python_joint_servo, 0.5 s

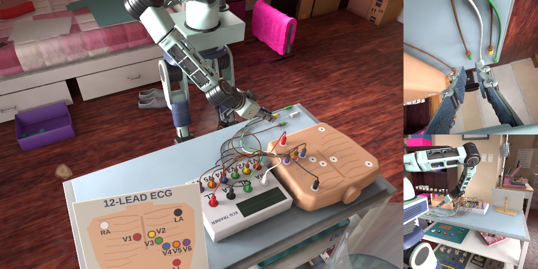R joints 58 75 47 109 -4 33 64, 442 80 83, 1 78 -63, -100 1 -1, 21. Torso joints 422. Base. Camera 1157 -542 860, -65 31 -69, 43 90 0
arm.servo_j([1.019, 1.317, 0.822, 1.907, -0.067, 0.583, 1.119])
arm.gripper.move(0.021)
torso.move(0.422)
base.move(0.000, 0.000, 0.000)

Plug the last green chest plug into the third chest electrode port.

arm.servo_j([1.005, 1.372, 0.798, 1.884, -0.070, 0.555, 1.096])
